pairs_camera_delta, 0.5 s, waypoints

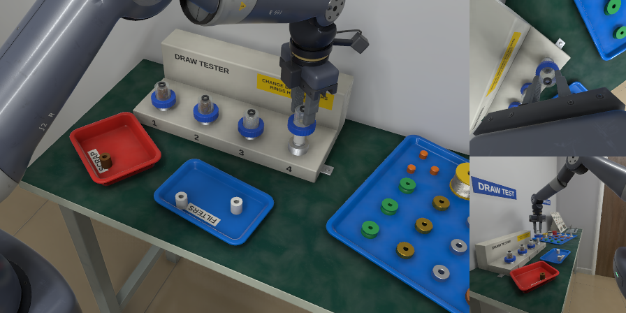R 125 -82 914, 1 70 72, 45 64 -63, 31. Base. Camera 722, 0 -70 -71

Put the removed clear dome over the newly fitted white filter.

position x=+0 y=+17 z=+17 grip=-4 | base forward=+0 left=+0 turn_left=+0.0
